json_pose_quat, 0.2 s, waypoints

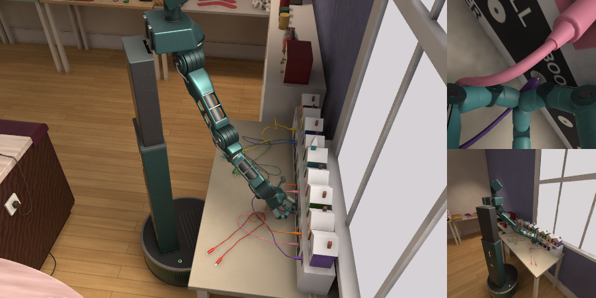R 385 -452 48, 58 -30 -75, -7 -94 32, 1, tips 0 -10 138, 5 3 135, -9 5 138. Base. Camera -235 -1268 1309, 26 69 -67, 94 -33 2
{"arm": {"position": [0.385, -0.452, 0.048], "rotation": [0.168, 0.936, 0.018, 0.309], "gripper": 0.001, "thumb": [0.000, -0.010, 0.138], "index": [0.005, 0.003, 0.135], "middle": [-0.009, 0.005, 0.138]}, "base": [0.000, 0.000, 0.000]}

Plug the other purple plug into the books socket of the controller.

{"arm": {"position": [0.389, -0.455, 0.049], "rotation": [0.185, 0.923, 0.023, 0.337], "gripper": 0.000, "thumb": [0.000, 0.002, 0.129], "index": [-0.005, -0.003, 0.127], "middle": [0.005, -0.003, 0.126]}}
